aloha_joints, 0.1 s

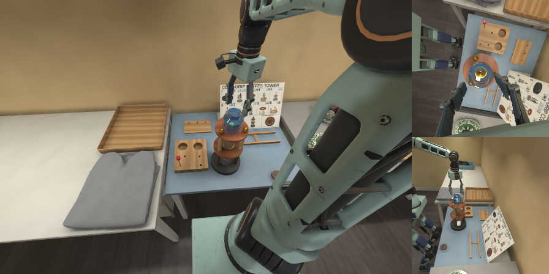R joints 38 5 37 103 -3 73 63, 436 -21 414, 0 1 -100, 89 46 1, 79. Torso joints 351. Base. Camera -3 129 763, 64 -5 -76, -8 -100 0
[0.666, 0.092, 0.650, 1.790, -0.049, 1.276, 1.092, 0.57, 0.351, 0.000, 0.000, 0.000]

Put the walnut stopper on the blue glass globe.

[0.701, 0.060, 0.618, 1.764, -0.026, 1.329, 1.018, 0.57, 0.351, 0.000, 0.000, 0.000]
